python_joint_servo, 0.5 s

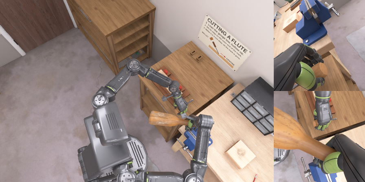R joints 90 26 -70 84 94 -98 9, 472 -85 1096, -38 -27 -89, 52 73 -44, 0, tips 13 52 117, 20 39 121, 5 35 117, -11 44 118, -27 47 108. L joints 85 35 -100 83 114 -46 -37, 520 76 921, -7 -4 -100, -29 96 -2, 32, tips 5 -20 123, 22 -65 125, 5 -68 125, -13 -68 123, -27 -65 109. Torso joints 452. Base. Camera 107 -254 2278, 14 39 -91, 93 -37 -2
right.servo_j([1.569, 0.454, -1.220, 1.469, 1.641, -1.717, 0.156])
right.gripper.move(0.000)
right.move_thumb(0.013, 0.052, 0.117)
right.move_index(0.020, 0.039, 0.121)
right.move_middle(0.005, 0.035, 0.117)
right.move_ring(-0.011, 0.044, 0.118)
right.move_little(-0.027, 0.047, 0.108)
left.servo_j([1.480, 0.618, -1.741, 1.444, 1.986, -0.799, -0.651])
left.gripper.move(0.032)
left.move_thumb(0.005, -0.020, 0.123)
left.move_index(0.022, -0.065, 0.125)
left.move_middle(0.005, -0.068, 0.125)
left.move_ring(-0.013, -0.068, 0.123)
left.move_little(-0.027, -0.065, 0.109)
torso.move(0.452)
base.move(0.000, 0.000, 0.000)

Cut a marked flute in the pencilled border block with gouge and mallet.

right.servo_j([1.563, 0.455, -1.212, 1.457, 1.657, -1.716, 0.150])
right.move_thumb(0.022, 0.081, 0.098)
right.move_index(0.017, 0.017, 0.106)
right.move_middle(0.005, 0.035, 0.118)
right.move_ring(-0.011, 0.043, 0.119)
right.move_little(-0.026, 0.047, 0.108)
left.servo_j([1.410, 0.566, -1.719, 1.348, 1.974, -0.783, -0.733])
left.gripper.move(0.017)
left.move_thumb(0.013, -0.063, 0.108)
left.move_index(0.020, -0.045, 0.117)
left.move_middle(0.005, -0.055, 0.120)
left.move_ring(-0.012, -0.059, 0.120)
torso.move(0.455)
